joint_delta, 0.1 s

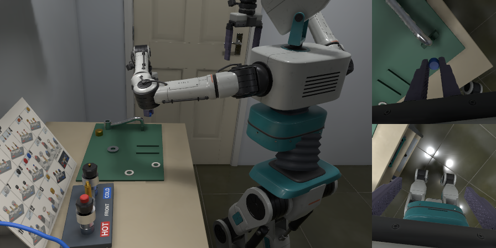R joints 132 6 -86 90 -47 97 -92, 302 40 361, 0 0 -100, 0 -100 0, 128. L joints 65 56 -54 86 82 -108 55, 469 373 96, -12 -7 -99, 50 -87 0, 21. Torso joints 332. Base. Camera -692 910 685, 76 -48 -45, -51 -86 6

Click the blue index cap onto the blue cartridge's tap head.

R501500501498501502499500 L479599536555548482484479 T499
